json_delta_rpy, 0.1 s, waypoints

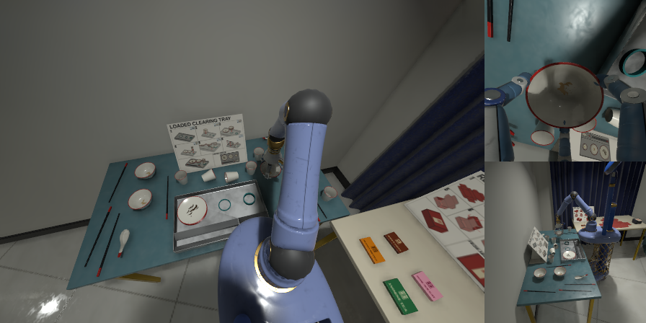R 480 -131 894, 0 -2 -100, 12 99 -2, 102, tips 0 -63 147, 49 28 147, -51 28 147. Base. Camera 14 134 1599, 61 -14 -78, -23 -97 0

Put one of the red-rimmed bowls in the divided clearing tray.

{"arm": {"position": {"x": -35.6, "y": 111.0, "z": 30.0}, "rotation": {"roll": 0.7, "pitch": 0.0, "yaw": 1.1}, "grip": 0.61, "thumb": {"thumb_x": 0.0, "thumb_y": 8.9, "thumb_z": 1.0}, "index": {"index_x": -10.0, "index_y": -8.6, "index_z": 0.0}, "middle": {"middle_x": 10.4, "middle_y": -8.3, "middle_z": 0.0}}, "base": {"forward": 0.2, "left": -0.2, "turn_left": 0.0}}
